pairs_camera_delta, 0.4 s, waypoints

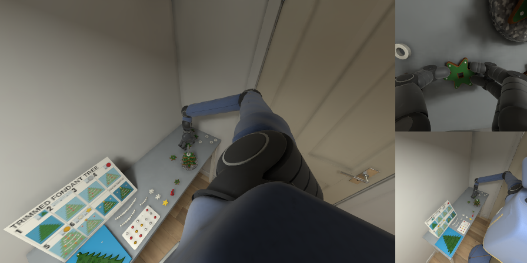R -83 132 1171, -1 74 68, -73 46 -51, 40, tips 0 -34 159, 15 26 159, -15 31 160. Base. Head -55 43. Camera 899, 0 -73 -68

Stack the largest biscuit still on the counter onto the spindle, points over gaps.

position x=-11 y=-52 z=-72 rotation rx=+0.1 ry=-0.1 rz=-0.6 grip=-15 thumb thumb_x=+0 thumb_y=+6 thumb_z=-2 index index_x=+0 index_y=-3 index_z=+0 middle middle_x=+0 middle_y=-7 middle_z=-1 | base forward=+0 left=+0 turn_left=+0.0
